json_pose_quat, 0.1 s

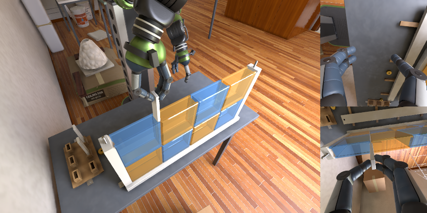R 744 -309 413, 14 6 -99, 2 100 6, 3, tips 0 -12 144, 12 9 146, -12 9 146. L 447 20 152, -3 0 -100, 100 -1 -3, 81, tips 0 50 145, 12 -49 147, -12 -48 146. Base. Camera 1016 -453 706, -58 34 -74, 53 85 -3
{"right": {"position": [0.744, -0.309, 0.413], "rotation": [0.070, 0.014, 0.997, 0.031], "gripper": 0.003, "thumb": [0.000, -0.012, 0.144], "index": [0.012, 0.009, 0.146], "middle": [-0.012, 0.009, 0.146]}, "left": {"position": [0.447, 0.020, 0.152], "rotation": [0.010, -0.709, -0.705, 0.010], "gripper": 0.081, "thumb": [0.000, 0.050, 0.145], "index": [0.012, -0.049, 0.147], "middle": [-0.012, -0.048, 0.146]}, "base": [0.000, 0.000, 0.000]}

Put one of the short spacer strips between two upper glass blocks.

{"right": {"position": [0.744, -0.309, 0.359], "rotation": [0.071, 0.013, 0.997, 0.032], "gripper": 0.000, "thumb": [0.000, 0.012, 0.131], "index": [0.012, -0.014, 0.134], "middle": [-0.012, -0.013, 0.135]}, "left": {"position": [0.447, 0.019, 0.152], "gripper": 0.082, "index": [0.012, -0.048, 0.147]}}
